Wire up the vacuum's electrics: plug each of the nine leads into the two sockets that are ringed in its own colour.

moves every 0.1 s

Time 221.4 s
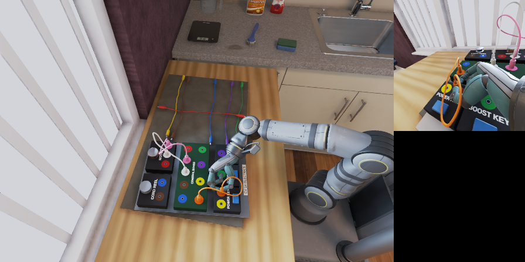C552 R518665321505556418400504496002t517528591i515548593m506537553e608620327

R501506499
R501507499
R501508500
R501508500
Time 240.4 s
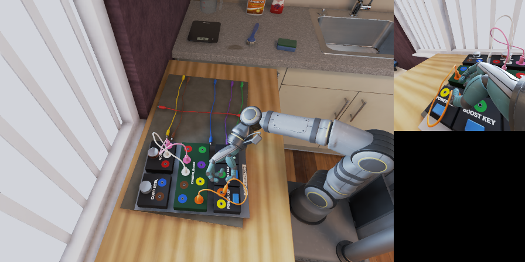C552 R518658325506556418400504496010t515523590i515556591m505537562e608620328

hold
hold
hold
hold
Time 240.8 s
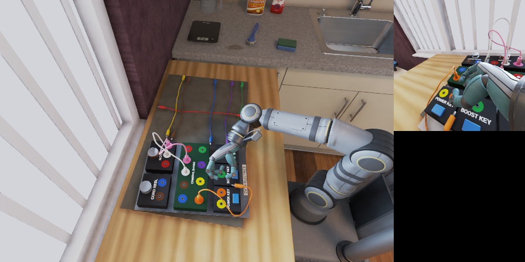C552 R518657326506556418400504496010t515523590i515556591m505537562e608620328

hold
hold
hold
hold
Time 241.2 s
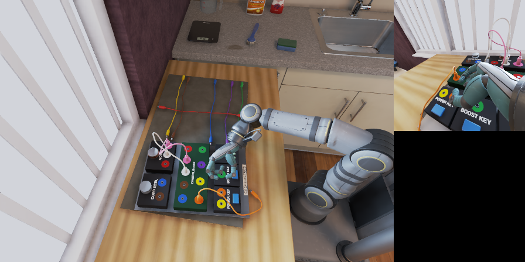C552 R518657326506556418400504496010t515523590i515556591m505537562e608620328

hold
R499500500
R498500499 B499498500
R496500497 B498497500
R496499497 B497496500
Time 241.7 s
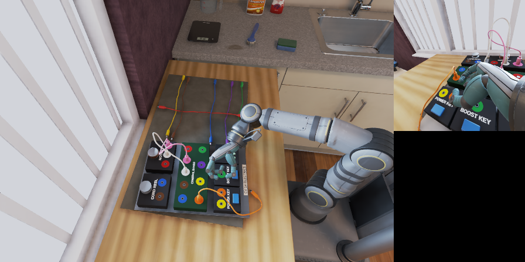C552 R518657326506556418400504496010t515523590i515556591m505537562e608619329

R494499494 B496495500
R493499493 B495493500
R492500492 B495492500
R491500491 B494491500
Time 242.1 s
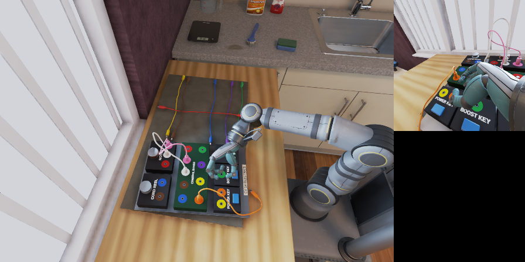C552 R518657326506556418400504496010t515523590i515556591m505537562e610619332

R489500490 B493490500
R489500489 B492489500
R488500488 B492489500
R487500486 B492488500
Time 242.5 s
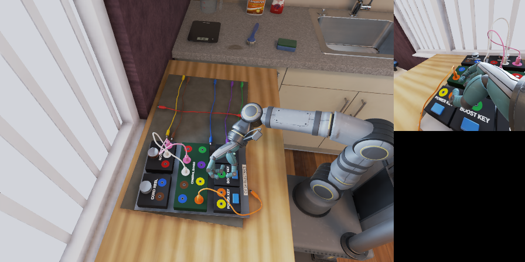C552 R519657327506556418400504496010t515523590i515556591m505537562e612619336

R486500485 B491487500
R485500485 B491486500
R485500485 B490486500
R484500485 B490486500
